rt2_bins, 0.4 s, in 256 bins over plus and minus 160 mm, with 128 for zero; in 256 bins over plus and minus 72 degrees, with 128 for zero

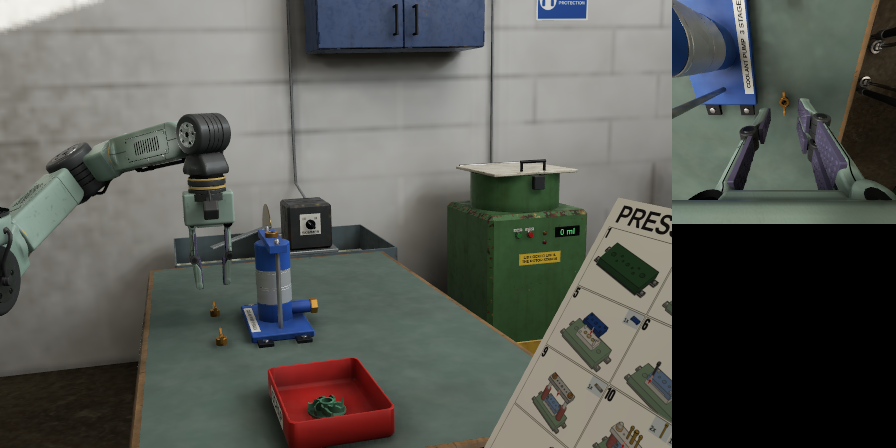R 596 60 75, 0 0 -100, -100 -4 0, 34. Base. Camera 582 -1113 370, 19 96 -18, 98 -20 -3

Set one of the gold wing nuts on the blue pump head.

0 128 128 120 128 128 128 182 128 128 128
